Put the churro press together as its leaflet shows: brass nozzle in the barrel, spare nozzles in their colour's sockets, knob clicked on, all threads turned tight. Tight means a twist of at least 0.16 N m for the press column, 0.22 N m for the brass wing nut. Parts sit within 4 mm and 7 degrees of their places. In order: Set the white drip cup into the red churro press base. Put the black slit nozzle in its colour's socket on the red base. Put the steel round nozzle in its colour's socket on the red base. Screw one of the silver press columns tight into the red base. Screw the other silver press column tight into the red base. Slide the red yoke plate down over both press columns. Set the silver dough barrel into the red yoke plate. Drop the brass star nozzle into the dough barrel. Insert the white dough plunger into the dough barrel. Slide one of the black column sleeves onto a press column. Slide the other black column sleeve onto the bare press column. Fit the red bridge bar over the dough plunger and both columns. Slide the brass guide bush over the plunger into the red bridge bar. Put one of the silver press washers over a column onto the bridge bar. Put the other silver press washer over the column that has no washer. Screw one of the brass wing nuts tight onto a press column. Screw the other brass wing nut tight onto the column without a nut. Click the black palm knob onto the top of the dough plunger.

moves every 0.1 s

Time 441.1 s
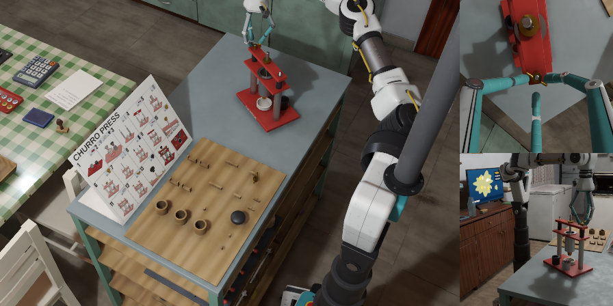C552 R524799611500600500400500507027t500480699i518510700m482510699e594730553

R496490492500424500500e493499498
R497492492501422500500e497498499
R499495492501422500500e499499500
R500496491500422500500e500501500
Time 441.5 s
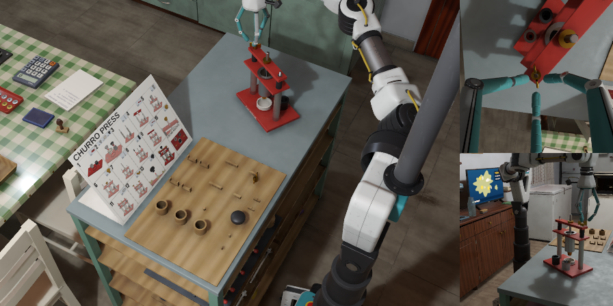C552 R523796609500600500430500429027t500480699i518510700m482510699e594729553

R502498491500422500500
R503498491500422500500
R504499492500422500500
R505498493500422500500
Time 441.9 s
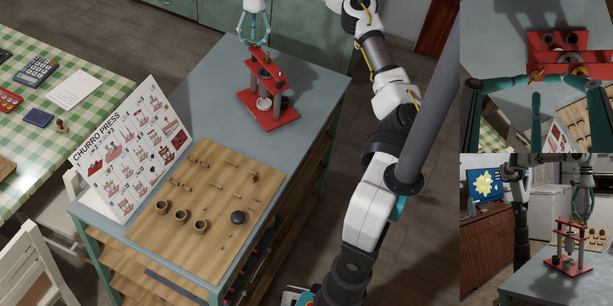C552 R523796607500600500509500400027t500480699i518510700m482510699e596729554

R506499494500422500500
R507498495500422500500
R507498496500422500500
R508499498500425500500
